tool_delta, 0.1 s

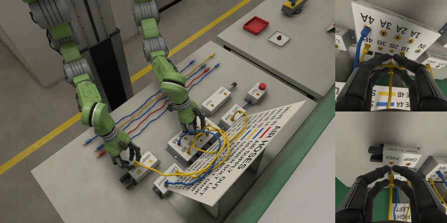R -148 817 325, 35 90 -26, 61 0 79, 4, tips 19 -10 146, 18 10 147, -18 12 147, -18 -12 147. L 108 816 458, 39 90 -21, 49 0 87, 5, tips 18 10 146, 18 -10 147, -18 -12 147, -18 11 147. Base. Camera 939, -1 83 56, 100 1 0

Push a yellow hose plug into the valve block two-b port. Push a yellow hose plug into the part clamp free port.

R509502525502500499501i500500500m500469482r500531482 L509502526500500500500i500500500m500532482r500472486 B500500500
